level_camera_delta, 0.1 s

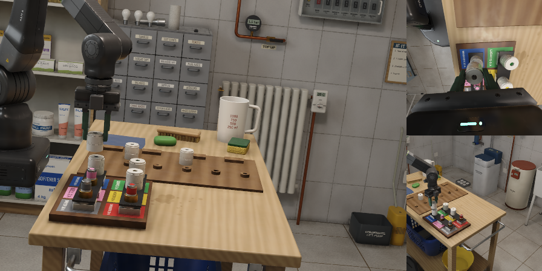R -230 450 1680, 0 100 0, 100 0 7, 40. Base. Camera 1447, 3 24 97, 99 -10 0

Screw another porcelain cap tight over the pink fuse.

R504504458499465500490
